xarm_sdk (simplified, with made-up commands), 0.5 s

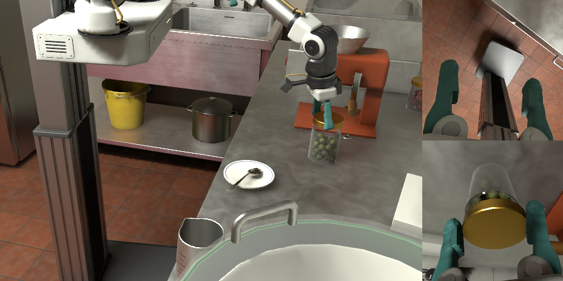R 592 -168 1040, 17 4 -98, -26 96 0, 70. L 329 271 1223, 14 2 -99, 17 -99 0, 72. Camera 411 -1220 1533, -8 87 -48, 99 10 3
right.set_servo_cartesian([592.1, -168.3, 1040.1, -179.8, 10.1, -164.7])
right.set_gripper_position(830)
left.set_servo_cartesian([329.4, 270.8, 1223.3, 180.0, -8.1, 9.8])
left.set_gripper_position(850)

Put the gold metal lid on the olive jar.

right.set_servo_cartesian([591.5, -170.7, 1040.3, -179.9, 10.1, -164.7])
right.set_gripper_position(719)
left.set_servo_cartesian([329.2, 270.8, 1223.3, 180.0, -8.1, 9.8])
